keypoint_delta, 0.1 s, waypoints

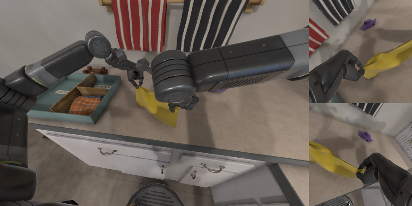R 74 287 265, -9 99 10, 70 0 71, 0, tips 16 40 123, 18 54 124, 6 45 63, -10 43 56, -22 42 51. L -81 287 419, 10 99 -11, -70 0 -71, 0, tips 16 -40 123, 16 -55 124, 7 -45 63, -10 -43 56, -22 -42 51. Base. Head 8 42. Camera 430, 0 69 72, 100 0 0

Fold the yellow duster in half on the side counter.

R480500482502500502506500498t502514493i501485493m500500500r500500500l501499500 L503500508496500498500500494t501483493i503516493m500500500r500500500l501501501 B500499500 E502500
